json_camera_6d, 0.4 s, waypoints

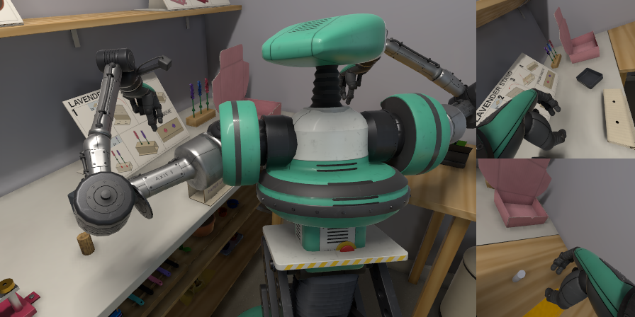R 362 -205 1029, 1 88 47, -9 -46 88, 35, tips 15 21 124, 24 72 125, 6 72 125, -10 40 66, -21 39 59. L -233 -100 856, 16 86 48, 8 48 -87, 35, tips 15 -22 124, 24 -72 125, 6 -72 125, -10 -40 66, -21 -39 60. Base. Camera 556, -2 -87 -49
{"right": {"position": [0.362, -0.205, 1.029], "rotation": [-0.996, 0.052, -0.078, -0.093, -0.465, 0.880], "gripper": 0.035, "thumb": [0.015, 0.021, 0.124], "index": [0.024, 0.072, 0.125], "middle": [0.006, 0.072, 0.125], "ring": [-0.010, 0.040, 0.066], "little": [-0.021, 0.039, 0.059]}, "left": {"position": [-0.233, -0.100, 0.856], "rotation": [0.984, -0.179, -0.002, 0.085, 0.477, -0.875], "gripper": 0.035, "thumb": [0.015, -0.022, 0.124], "index": [0.024, -0.072, 0.125], "middle": [0.006, -0.072, 0.125], "ring": [-0.010, -0.040, 0.066], "little": [-0.021, -0.039, 0.060]}, "base": [0.000, 0.000, 0.000]}

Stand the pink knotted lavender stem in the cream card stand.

{"right": {"position": [0.362, -0.205, 1.028], "rotation": [-0.996, 0.052, -0.078, -0.093, -0.465, 0.880], "gripper": 0.036, "thumb": [0.015, 0.021, 0.124], "index": [0.023, 0.072, 0.125], "middle": [0.006, 0.072, 0.125], "ring": [-0.010, 0.040, 0.067], "little": [-0.021, 0.039, 0.059]}, "left": {"position": [-0.232, -0.101, 0.855], "rotation": [0.984, -0.179, -0.002, 0.085, 0.479, -0.874], "gripper": 0.036, "thumb": [0.015, -0.021, 0.124], "index": [0.024, -0.072, 0.125], "middle": [0.007, -0.072, 0.125], "ring": [-0.010, -0.040, 0.066], "little": [-0.021, -0.039, 0.060]}, "base": [0.032, 0.000, -0.229]}
